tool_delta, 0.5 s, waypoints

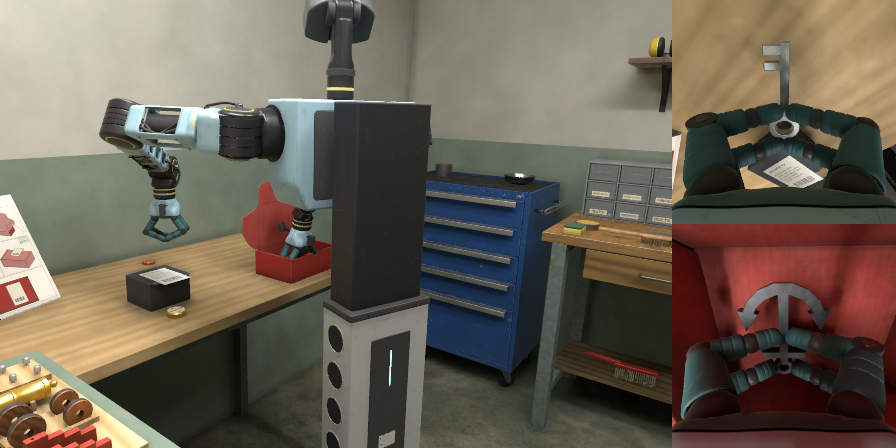R -112 492 1517, -12 99 9, 59 0 80, 2, tips 19 -9 107, 19 9 107, -19 14 107, -19 -14 107. L -478 394 1420, 0 100 0, 99 0 13, 1, tips 19 9 108, 19 -8 108, -19 -6 107, -19 7 107. Base. Camera 508, 1 22 97, 100 -2 0

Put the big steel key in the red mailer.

R496500517500499500498t500508495i501486489m501484486r501516486 L500500500500500500499t500487489i500518482m500512491r500488492 B500500500
